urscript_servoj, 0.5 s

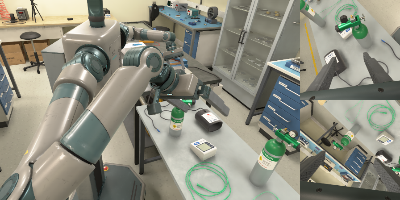R joints 32 80 6 141 -89 78 -6, 477 -342 568, 67 34 -66, -71 56 -43, 128. L joints -21 74 19 132 95 -61 123, 435 337 335, 32 -57 -75, -94 -12 -31, 70. Torso joints 889. Base. Camera 358 -835 918, -7 82 -56, 99 11 4
servoj([0.5525, 1.3908, 0.1017, 2.4570, -1.5588, 1.3607, -0.0978]) # right
rq_move(0) # right
servoj([-0.3667, 1.2860, 0.3329, 2.3075, 1.6620, -1.0669, 2.1549]) # left
rq_move(116) # left
set_torso([0.889])
set_base([0.000, 0.000, 0.0000])

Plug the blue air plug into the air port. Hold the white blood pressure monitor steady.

servoj([0.6740, 1.2416, -0.2074, 2.4643, -1.7107, 1.3776, -0.4401]) # right
servoj([-0.0173, 1.2099, -0.2365, 2.3959, 1.2508, -1.2020, 2.1554]) # left
rq_move(139) # left
set_torso([0.888])
set_base([0.000, 0.000, 0.0001])
